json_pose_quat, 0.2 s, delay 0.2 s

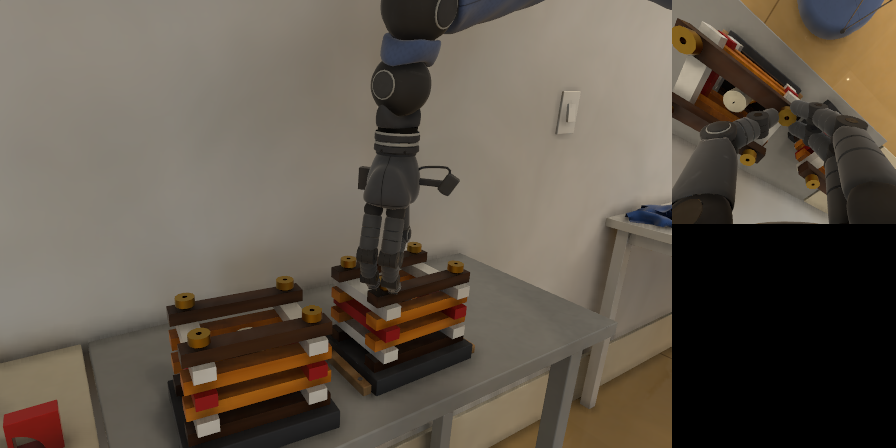R 618 -145 179, 1 1 -100, -32 95 0, 12, tips 0 -18 176, 15 17 177, -15 17 177. Base. Camera 261 379 456, 63 -72 -31, -75 -66 2
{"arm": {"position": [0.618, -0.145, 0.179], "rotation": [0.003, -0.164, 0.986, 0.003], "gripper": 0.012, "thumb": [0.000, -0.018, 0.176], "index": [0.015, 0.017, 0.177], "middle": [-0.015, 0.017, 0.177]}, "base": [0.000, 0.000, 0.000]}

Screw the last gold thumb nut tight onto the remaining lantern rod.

{"arm": {"position": [0.615, -0.146, 0.180], "rotation": [0.000, 0.214, 0.977, 0.003], "gripper": 0.000, "thumb": [0.000, -0.007, 0.172], "index": [0.015, 0.009, 0.174], "middle": [-0.015, 0.010, 0.175]}}
